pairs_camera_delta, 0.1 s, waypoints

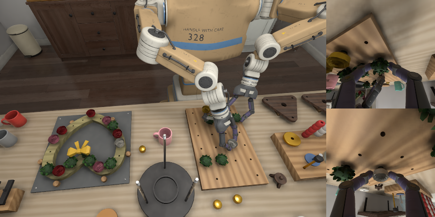R 272 137 663, 44 79 43, 64 -61 47, 34, tips 0 -25 146, 0 25 147. L 324 39 739, -18 93 33, 94 26 -21, 33, tips 0 24 146, 0 -26 147. Base. Camera 655, -1 -62 -79

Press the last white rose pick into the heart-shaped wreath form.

R: position x=-1 y=+0 z=+1 rotation rx=-0.1 ry=-0.1 rz=-0.3 grip=-18 thumb thumb_x=+0 thumb_y=+28 thumb_z=-13 index index_x=+0 index_y=-40 index_z=-21 | L: position x=-1 y=+0 z=+1 rotation rx=-0.1 ry=-0.3 rz=-0.4 grip=-18 thumb thumb_x=+0 thumb_y=-31 thumb_z=-15 index index_x=+0 index_y=+42 index_z=-23 | base forward=+0 left=+1 turn_left=+0.0
